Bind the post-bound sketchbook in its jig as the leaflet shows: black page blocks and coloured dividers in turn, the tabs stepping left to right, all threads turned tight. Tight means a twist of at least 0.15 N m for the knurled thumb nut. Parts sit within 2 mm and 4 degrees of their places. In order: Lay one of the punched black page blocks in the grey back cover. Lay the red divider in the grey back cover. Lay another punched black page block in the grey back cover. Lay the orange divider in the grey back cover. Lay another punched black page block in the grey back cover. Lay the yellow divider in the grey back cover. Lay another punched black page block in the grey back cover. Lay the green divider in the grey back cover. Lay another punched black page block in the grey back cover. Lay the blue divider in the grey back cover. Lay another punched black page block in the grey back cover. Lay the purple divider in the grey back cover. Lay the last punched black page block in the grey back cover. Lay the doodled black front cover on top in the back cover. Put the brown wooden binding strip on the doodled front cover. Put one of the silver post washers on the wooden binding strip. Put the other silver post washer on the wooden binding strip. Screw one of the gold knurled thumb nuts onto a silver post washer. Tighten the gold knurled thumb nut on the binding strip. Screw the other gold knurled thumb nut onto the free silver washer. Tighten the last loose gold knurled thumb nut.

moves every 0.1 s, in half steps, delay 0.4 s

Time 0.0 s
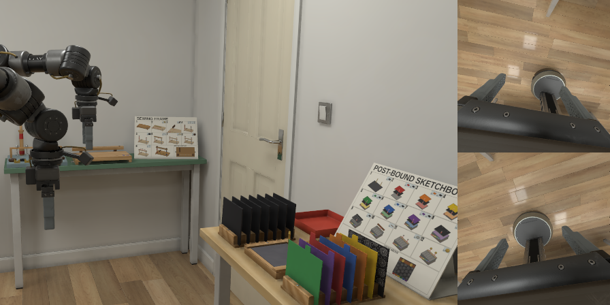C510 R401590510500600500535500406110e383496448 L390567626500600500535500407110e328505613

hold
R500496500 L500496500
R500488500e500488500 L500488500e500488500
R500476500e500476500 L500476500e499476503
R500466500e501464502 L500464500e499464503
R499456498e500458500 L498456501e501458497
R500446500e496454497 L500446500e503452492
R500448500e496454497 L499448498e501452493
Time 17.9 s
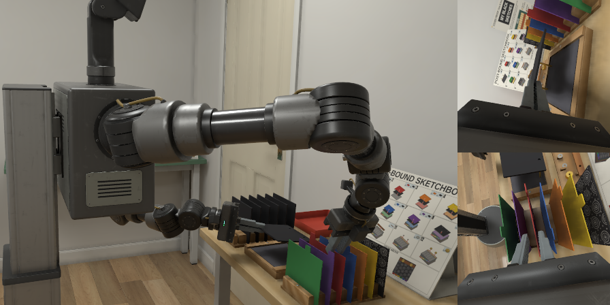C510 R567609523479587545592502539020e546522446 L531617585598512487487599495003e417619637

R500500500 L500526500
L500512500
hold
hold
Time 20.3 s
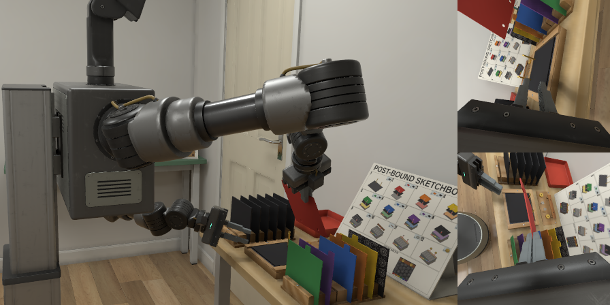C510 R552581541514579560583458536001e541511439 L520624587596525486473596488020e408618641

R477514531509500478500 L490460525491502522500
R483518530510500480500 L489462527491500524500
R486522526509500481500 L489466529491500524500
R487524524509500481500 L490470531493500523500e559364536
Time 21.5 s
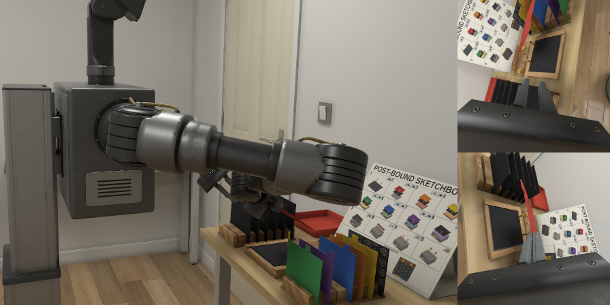C510 R538595563547546575549416521001e549547456 L512600605572565476431566470020e437554681

R506536517511502477500e407624508 L499502536491500522500
R504546522513502472500e407610513 L500504547488500530500
R503550516513502472500 L500506553486500535500
R501542511512502474500 L500506555486500535500
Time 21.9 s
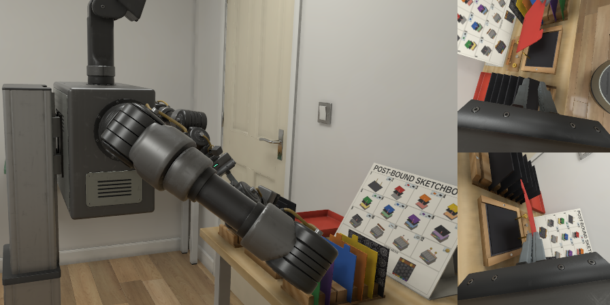C510 R538602565552538577539410518001e535583450 L512600610563572473423555467020e436547683

R500530504509500482500 L500506555486500535500
R498524501507500486500 L500506555486500535500
R499512498 L499504549487500533500
R498506501503500496500 L500502542488500530500e530478493
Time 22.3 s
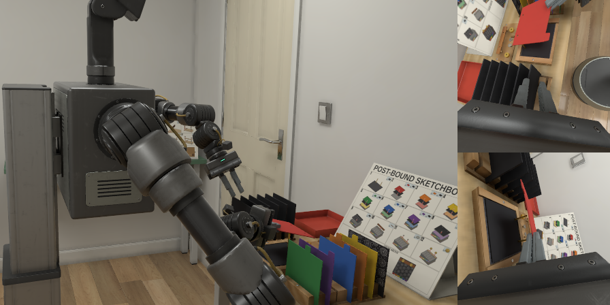C510 R538610568557524579525404512001e518604452 L512601619549580467415537463020e433542684

L499500531491500522500e523478492
L500500518495500513500
hold
L499500503
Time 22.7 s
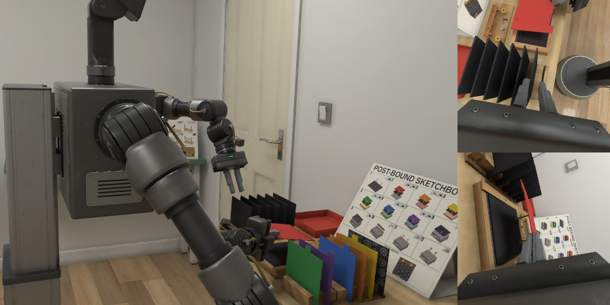C510 R538615569559514580515401507001e512609452 L511602631526586456408508461020e435539683

hold
hold
hold
hold
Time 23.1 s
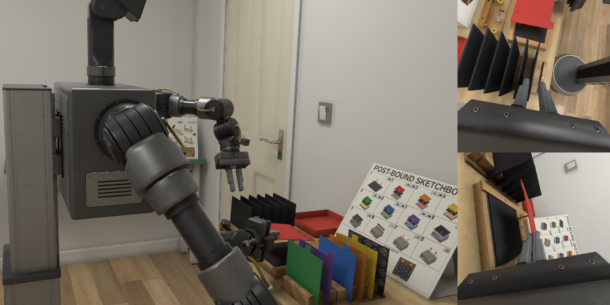C510 R538615569559513580514401506001e512609452 L511602635518586453408498460020e439536682

hold
R499502498500498500500 L499516498
R498504496502496499500 L499532498
R498510496 L500548500
R499516498501496497500 L500550500
R499522498 L499536498
